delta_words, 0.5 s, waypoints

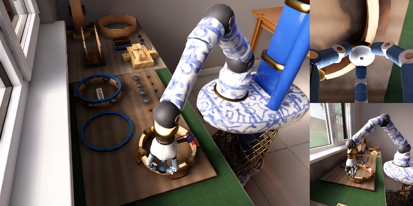R 40 695 450, 0 100 -1, -20 -1 -98, 32, tips 0 -24 147, 21 12 147, -21 12 147. Base. Camera 758, 1 67 75, 100 -1 0

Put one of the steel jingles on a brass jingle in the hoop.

R down 12 close 15t500505498i496497498m504496498 B500500500
